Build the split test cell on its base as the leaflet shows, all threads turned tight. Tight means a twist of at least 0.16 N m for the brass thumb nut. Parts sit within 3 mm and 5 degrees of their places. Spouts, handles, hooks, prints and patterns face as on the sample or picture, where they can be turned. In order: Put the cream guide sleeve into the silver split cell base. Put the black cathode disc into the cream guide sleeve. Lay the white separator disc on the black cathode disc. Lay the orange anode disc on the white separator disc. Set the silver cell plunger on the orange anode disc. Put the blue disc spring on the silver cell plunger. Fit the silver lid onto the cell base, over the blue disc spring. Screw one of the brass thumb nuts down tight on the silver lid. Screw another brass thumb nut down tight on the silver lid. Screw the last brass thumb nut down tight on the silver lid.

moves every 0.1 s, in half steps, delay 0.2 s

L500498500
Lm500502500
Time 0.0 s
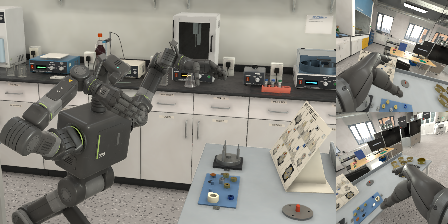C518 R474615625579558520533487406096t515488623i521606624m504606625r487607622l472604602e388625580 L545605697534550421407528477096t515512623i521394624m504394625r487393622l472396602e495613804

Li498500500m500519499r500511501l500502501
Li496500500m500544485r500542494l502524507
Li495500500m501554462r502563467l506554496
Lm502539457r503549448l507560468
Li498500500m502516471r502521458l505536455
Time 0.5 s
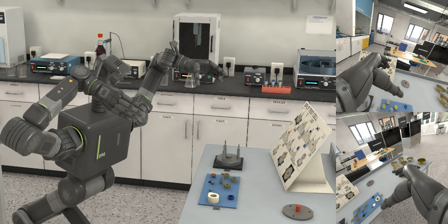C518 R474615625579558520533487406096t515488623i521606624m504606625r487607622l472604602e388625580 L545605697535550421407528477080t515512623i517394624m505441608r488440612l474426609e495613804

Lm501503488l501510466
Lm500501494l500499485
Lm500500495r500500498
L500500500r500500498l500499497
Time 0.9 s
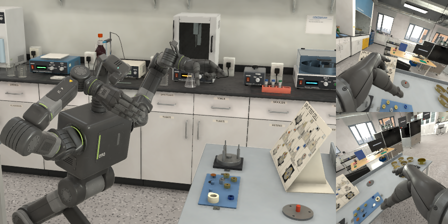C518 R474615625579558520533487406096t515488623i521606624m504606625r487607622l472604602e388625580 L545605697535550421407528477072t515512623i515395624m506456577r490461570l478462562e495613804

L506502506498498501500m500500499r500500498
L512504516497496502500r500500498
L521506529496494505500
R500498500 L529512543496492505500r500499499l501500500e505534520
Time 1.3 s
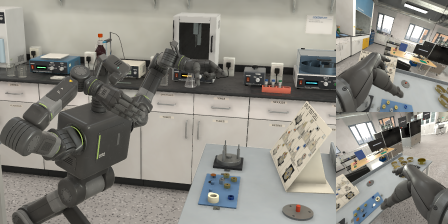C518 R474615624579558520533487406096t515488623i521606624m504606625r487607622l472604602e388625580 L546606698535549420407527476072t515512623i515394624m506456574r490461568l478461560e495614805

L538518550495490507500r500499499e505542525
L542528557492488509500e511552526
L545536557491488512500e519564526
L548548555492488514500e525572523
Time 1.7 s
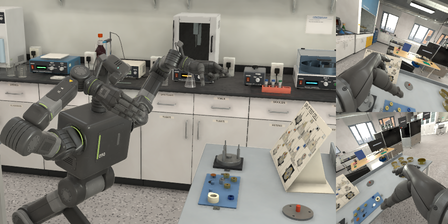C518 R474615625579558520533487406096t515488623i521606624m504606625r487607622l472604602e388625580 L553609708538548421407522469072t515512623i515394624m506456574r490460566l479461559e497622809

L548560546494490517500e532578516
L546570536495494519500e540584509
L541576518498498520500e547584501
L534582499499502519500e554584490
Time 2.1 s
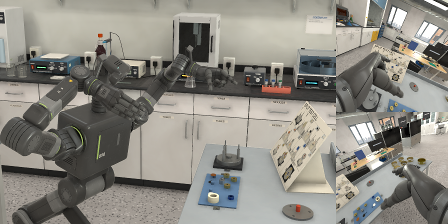C518 R474615625579558520533487406096t515488623i521606624m504606625r487607622l472604602e389625580 L562620717537548420408510463072t515512623i515394624m506456574r490460566l479461559e503638813

L525586476504506519500e564580475
L517582453507512517500e569572463
L506578434512516514500e577564449
L496572417515520510500e582560434
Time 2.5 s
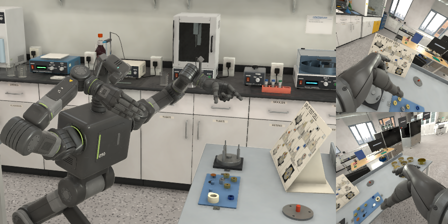C518 R474615625579558520533487406096t515488623i521606624m504606625r487607622l472604602e388625580 L567636714528553420406499467072t515512623i515394624m506456574r490460566l479461559e514653809

L483560406519522505500e578538427
L473550400524524498500e574520420
L464538398528526493500e568500414
L458530399531526489500e563488413
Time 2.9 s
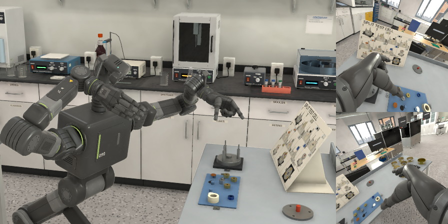C518 R474615625579558520533487406096t515488623i521606624m504606625r487607622l472604602e389625580 L565650697514563424402499480072t515512623i515394624m506456574r490460566l479461559e529662795

L453524407532526484500e554474409
L451518415533524481500e546468416
L452514424532522479500e536458419
L455510434532518475500e528452421
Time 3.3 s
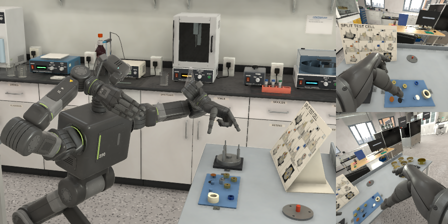C518 R474615624579558520533487406096t515488623i521606624m504606625r487607622l472604602e389625580 L556656680509577437401510498072t515512623i515394624m506456574r490460566l479461559e540658778

L460506447529514474500e520452431
L463504456527512475500e513450439
L468502465524510477500e508452449
L473500474520508479500e503456457
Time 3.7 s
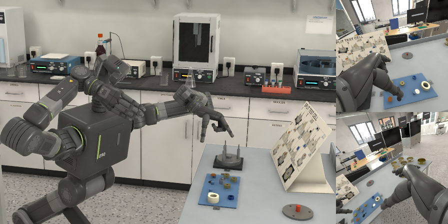C518 R474615624579558520533487406096t515488623i521606624m504606625r487607622l472604602e388624580 L549658669517586452404525512072t515512623i515394624m506456574r490460566l479461559e545648764

L480496481518506483500e500462463
L486498487514504488500e499472475
L492498493508502491500
L494498497503502494500
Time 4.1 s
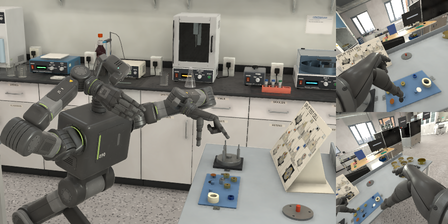C518 R474615624579558520533487406096t515488623i521606624m504606625r487607622l472604602e389625580 L545658665525589463408535520072t515512623i515394624m506456574r490460566l479461559e545641757

hold
hold
L499498503
hold
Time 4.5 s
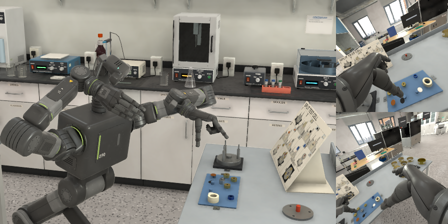C518 R474615624579558520533487406096t515488623i521606624m504606625r487607622l472604602e389625580 L545658664528589464410537522072t515512623i515394624m506456574r490460566l479461559e545640756

hold
hold
hold
L498496504
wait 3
L499504494506502499500t500498501i500502501
L498512485513504499500t500493502i500507502
L497522471522506499500t500488501i500512501
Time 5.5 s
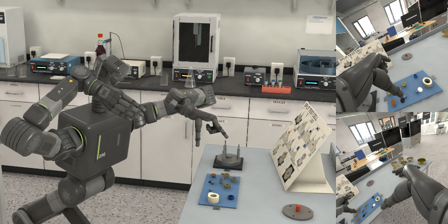C518 R474615624579558520533487406096t515488623i521606624m504606625r487607622l472604602e389625580 L545658664528589464410537522072t515512623i515394624m506456574r490460566l479461559e545640756

L497532463529508497500t500487500i500511500
L496540454535512496500t500491500i500508499
R498498501 L497542451538512494500i499509499
L497542451538512494500i499512500
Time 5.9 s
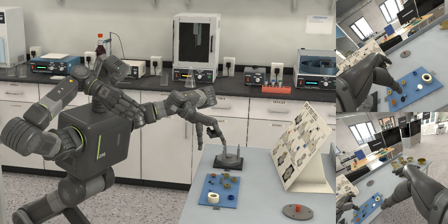C518 R474615624579558520533487406096t515488623i521606624m504606625r487607622l472604602e389625580 L544663659527593477411534531052t515500624i515409625m506456574r490460566l479461559e546639745

L497544451538512494500t500498498i500506500e492488426
L497544451539514496500t500492499i500505500
L496544449539514496500t500490500
L496544449539512496500t500496500i501507500m500500499r500500499
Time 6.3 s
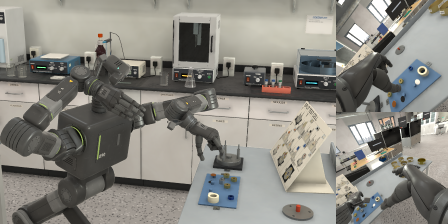C518 R474615624579558520533487406096t515488623i521606624m504606625r487607622l472604602e389625580 L544672650529596500415526547042t515494625i515419625m506456574r490460566l479461559e544637731

L497546451538512494500t501485498i502519497m500500497r500500497l500500498
L497546451538512494500t500498500i500499500m501500500r500500499l500501500
L496546454536512495500m500500501r500500501l500500501
L496544456535512496500
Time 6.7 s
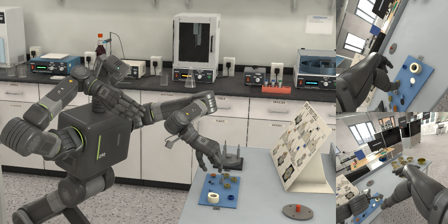C518 R474615624579558520533487406096t515488623i521606624m504606625r487607622l472604602e389625580 L544681641533592523421514559022t515481624i516433624m506456572r490460565l479461558e540638715

L497544463530510496500t500501500
L498536473521508497500
L499526487512504497500
L501512497504502500500
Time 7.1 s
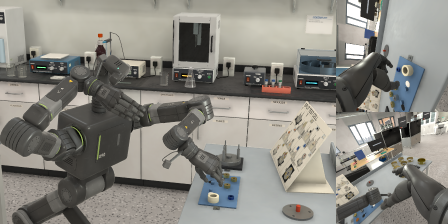C518 R474615624579558520533487406096t515488623i521606624m504606625r487607622l472604602e389624580 L544690633538583540425502566031t515485624i515422625m506456574r490460566l479461560e535641702

hold
hold
hold
hold
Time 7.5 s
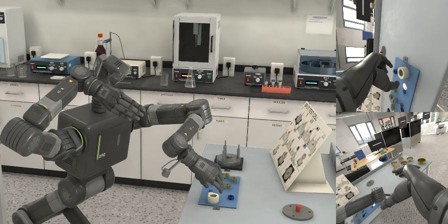C518 R474615624579558520533487406096t515488623i521606624m504606625r487607622l472604602e389624580 L544693631538582543426499567030t515485624i515422625m506456574r490460566l479461560e535642701

L499508503e499500498
L499518503e500502500
L499530503
L499536503
L499532503
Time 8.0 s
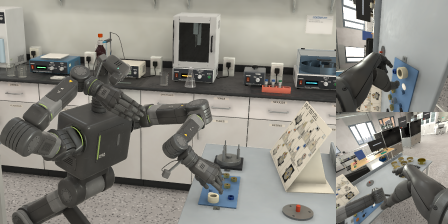C518 R474615624579558520533487406096t515488623i521606624m504606625r487607622l472604602e389624580 L544695631538582543426499567030t515485624i515422625m506456574r490460566l479461560e535642701

L499520503t500497500i500503500
L499510503t500495500i500505500
L499504503t500495500
Lt500496500i500505500
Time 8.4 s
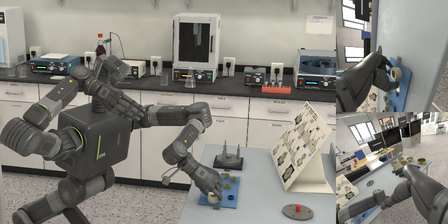C518 R474615624579558520533487406096t515488623i521606624m504606625r487607622l472604602e389624580 L544701631538582543426499567028t515483624i515423625m506456574r490460566l479461560e535645700

Lt500496500i500505500
Lt500499500i500501500
Lt500495499i501505499m500500499r500500498l500500498
Lt500493499i501506499m500500497r500500497
Lt501492499i501508499r500500497l501500497
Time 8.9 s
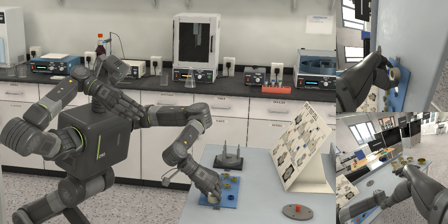C518 R474615624579558520533487406096t515488623i521606624m504606625r487607622l472604602e388624580 L544701631538582543426499567023t515480624i515427625m506456574r490460566l479461559e535645700

Lm500500497r500500497
L502498503m500500497r500500497l501499498
Lm500500497r500500497l500500498
Lt500493499m500500497r500500497l500500498
hold
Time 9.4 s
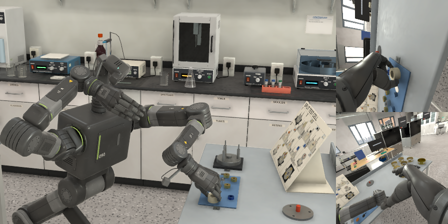C518 R474615624579558520533487406096t515488623i521606624m504606625r487607622l472604602e389624580 L544701631538582543426499567022t515479624i515428625m506456569r490460561l479460556e535645700

L499498503m500500497r500499498l500499498
hold
L499490503
L499478503t501493499m500499499r500499499l500499499
L502460508
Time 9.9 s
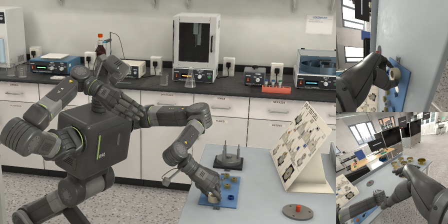C518 R474615624579558520533487406096t515488623i521606624m504606625r487607622l472604602e389624580 L544701632538582543426499567022t515479624i515428625m506456565r490459558l478459553e535645700

L503444517
L510440538
L518446563e523464563
L526458589
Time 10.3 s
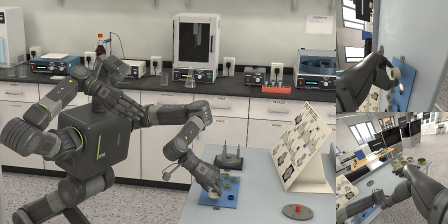C518 R474615624579558520533487406096t515488623i521606624m504606625r487607622l472604602e388624580 L544694633538582543426500567022t515479624i515428625m506455564r490459558l478459552e536641704

L530466605
L532472611500500500500
L533474613e525488615
L532476611e517488617
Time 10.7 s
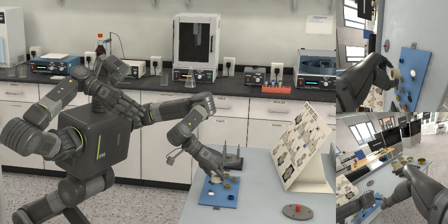C518 R474615624579558520533487406096t515488623i521606624m504606625r487607622l472604602e389625580 L549686650539582542426500568022t516479625i515428625m506455564r490459558l478459552e542637723

L532476611
L533474610
L534474612
L533474613
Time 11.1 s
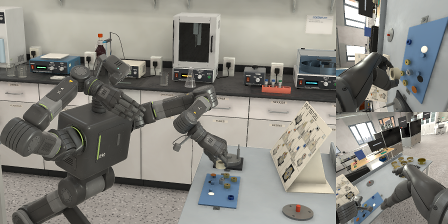C518 R474615624579558520533487406096t515488623i521606624m504606625r487607622l472604602e388625580 L556682671539582542427500568022t516479624i515428625m506455564r490459558l478459552e545636746

L533476613e478514621
L532478611e469518619
L532484611e463528616
L531490609e457536613
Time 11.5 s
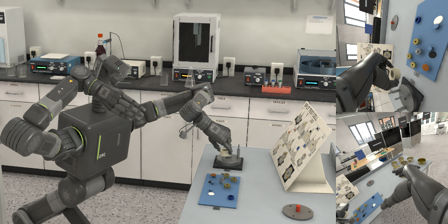C518 R474615624579558520533487406096t515488623i521606624m504606625r487607622l472604602e388624580 L563677693539582542427500568022t516479625i515428625m506455564r490459558l478459552e541639770

L530494605
L527500591
L518500568
L511498540
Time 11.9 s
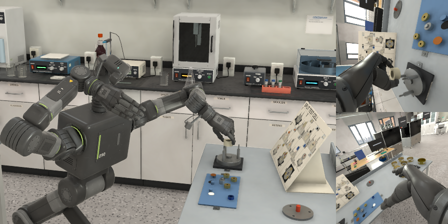C518 R474615624579558520533487406096t515488623i521606624m504606625r487607622l472604602e389625580 L569676714538582542426500568022t516479624i515428625m506455564r490459558l478459552e532647790

L504498519
hold
L499498498
hold
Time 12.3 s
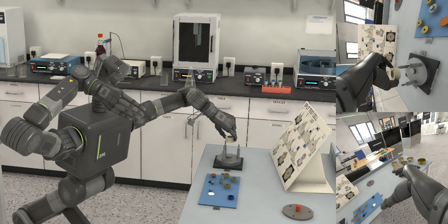C518 R474615625579558520533487406096t515488623i521606624m504606625r487607622l472604602e388625580 L571676721538582542426500568022t516479624i515428625m506455564r490459558l478459552e529649794

hold
hold
L497498499
L496498498
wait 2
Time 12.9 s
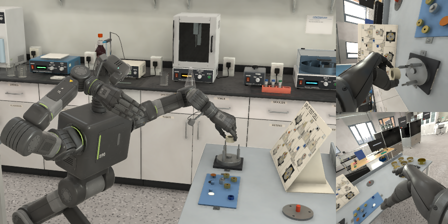C518 R474615624579558520533487406096t515488623i521606624m504606625r487607622l472604602e389625580 L571676721538582542426500568022t516479624i515428625m506455564r490459558l478459552e530649794

hold
L497500499
L497506499
L497522499
L497536499
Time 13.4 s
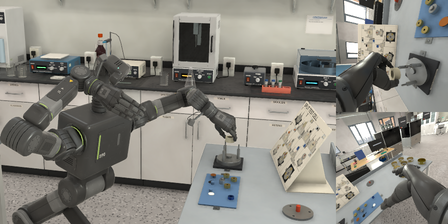C518 R474615624579558520533487406096t515488623i521606624m504606625r487607622l472604602e389625580 L571676721538582542426500568022t516479624i515428625m506455564r490459558l478459552e530649794

L497550499
L497556499
L498556501
L498548501
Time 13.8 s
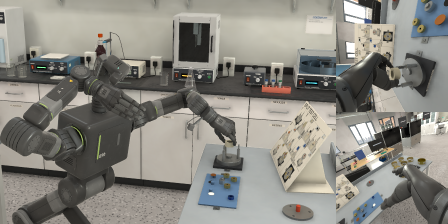C518 R474615624579558520533487406096t515488623i521606624m504606625r487607622l472604602e389625580 L571684720538582542426500568022t516479624i515428625m506455564r490459558l478459552e529652795

L498536501
L497524499
L497516499
L499512498
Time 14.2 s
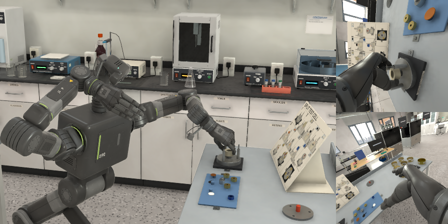C518 R474615624579558520533487406096t515488623i521606624m504606625r487607622l472604602e389625580 L571693721538582542426500568022t516479624i515428625m506455564r490459558l478459552e529654795

hold
hold
hold
Lt501494499i500505499r500499500
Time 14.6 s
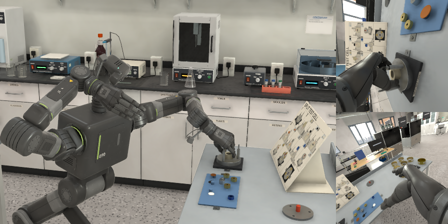C518 R474615624579558520533487406096t515488623i521606624m504606625r487607622l472604602e389625580 L571696720538582542426500568022t516479624i515428625m506455564r490459558l478459552e529654795

L498496501t500498500i500502500
Lt500501500i500499500r500501500
L498492501t500502500i500499500r500501500
L497488499t500502500i500498500
L497478499t500502500i500498500
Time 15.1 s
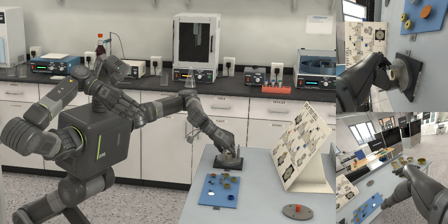C518 R474615624579558520533487406096t515488623i521606624m504606625r487607622l472604602e389625580 L571695720538582542426500568024t516480625i515426626m506455564r490459558l478459552e529654795

L499456498t500503500i500497500
L500434500t500503500m500501504r500500502l500501502
L498416501m500500506e500476493
L498412501m500500506r500501506l501502503e500472493
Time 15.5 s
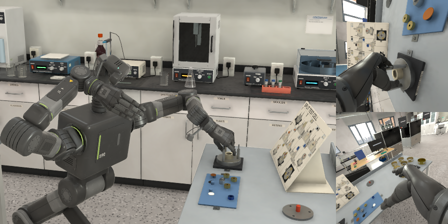C518 R474615624579558520533487406096t515488623i521606624m504606625r487607622l472604602e389625580 L571690720538582542426500568028t515483625i515423626m506455564r490459558l478459552e529653795

L497424499m500500505l501502503e502472492
L497450499m500501504r500500504l501501503
L499470498r500500502
Lr500500502l500500502
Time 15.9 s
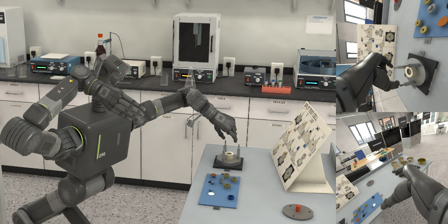C518 R474615624579558520533487406096t515488623i521606624m504606625r487607622l472604602e389625580 L570675720539582542427500568030t515484625i515423626m506456572r491460564l479461556e530648794

Ll500500502
hold
hold
Li500498500
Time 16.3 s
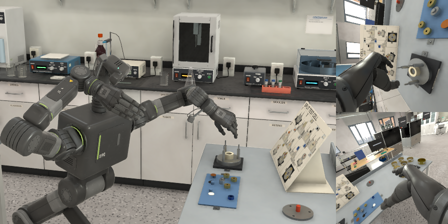C518 R474615624579558520533487406096t515488623i521606624m504606625r487607622l472604602e389625580 L570673720538582542426500568030t515484625i515423626m506457574r491460566l479461559e530648793

Lt500506501i500491501
Lt500516501i500482501
Lt500523499i500478498
Lt500521497i500482497
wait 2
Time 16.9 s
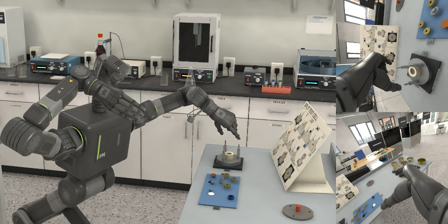C518 R474615624579558520533487406096t515488623i521606624m504606625r487607622l472604602e389625580 L570673720538582542426500568060t515504625i515401625m506457574r491460566l479461559e530648793

hold
hold
L496500493497496499500t500492502i500508502
L490500483493490500500t500486502i500514502
L483502466489482502500t500485500i500516497
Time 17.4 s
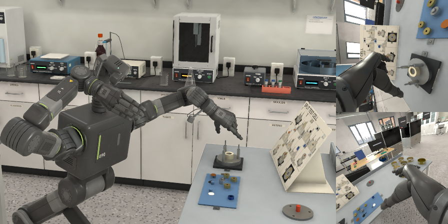C518 R474615624579558520533487406096t515488623i521606624m504606625r487607622l472604602e389625580 L570673720538582542426500568072t515512623i515395624m506457574r491460566l479461559e530648793

L477504453485474502500t500488495i500512493
L474504443481468504500t500490489i500510486
L473506442480466505500t500489484i501511486
L472508443480466505500t501491487i502510490
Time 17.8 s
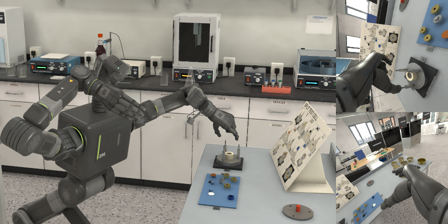C518 R474615624579558520533487406096t515488623i521606624m504606625r487607622l472604602e389625580 L567674713532586540418504557043t515494621i515415620m506457574r491460566l479461559e535644784

L472512444480464502500t501489492i502510496
L471518445480464502500t500497498i500500499e525482428
L472524447480464505500t500495499i500503499m500500498r499500498l500499499e518474434
L473530449480466505500i500503500m500500501r499500500l500500501e512470440
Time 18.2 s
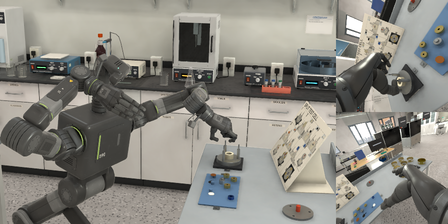C518 R474615624579558520533487406096t515488623i521606624m504606625r487607622l472604602e389625580 L562676702521591535407508535023t517480607i517428607m506457574r491460566l479461559e541640770

L474530450479466503500l500500501e504460440
L475534452479464503500t500498500r500500501e501460437
L475530452479464503500t501500500e498460437
L475532452479466503500t500498500i500503499m500500498r500500498l500500498e498470437
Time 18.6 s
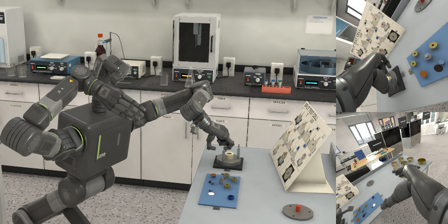C518 R474615624579558520533487406096t515488623i521606624m504606625r487607622l472604602e388625580 L556683692512596526401509512018t516477606i517431607m506457574r490460566l479461560e542633758

L475532452479466503500t500501500i500501500m500499500r501500500l501500500e501484437
L475534452480464505500t500498500i500502500m500500499r500500499l501500500e498484437
L476534454480466505500t500499501i500499501m500500501r500500501l500500501e497490439
L477532456479468503500t500499500e501500449
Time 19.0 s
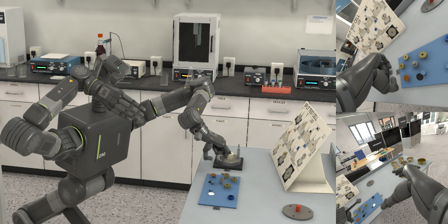C518 R474615624579558520533487406096t515488623i521606624m504606625r487607622l472604602e389625580 L551689682505599514401507488017t517476606i517432607m506456574r490460565l479461559e542628746

L479532464481472504500e504514454
L483530475488480503500e503512466
L491522484494488501500e504512479
Le501504490
